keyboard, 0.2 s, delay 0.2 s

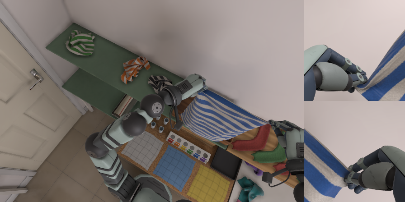R 415 505 162, -2 64 77, 6 -77 64, 0, tips 14 42 104, 19 47 107, 3 37 104, -11 38 102. L 204 501 288, 67 65 36, -53 76 -38, 0, tips 16 -37 105, 18 -44 106, 3 -37 105, -10 -38 102. Base. Camera 1431, 5 91 42, 100 -6 0

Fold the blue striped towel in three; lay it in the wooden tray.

R> d13 r8 w21 i1 L> d12 r7 w21 i1 l1
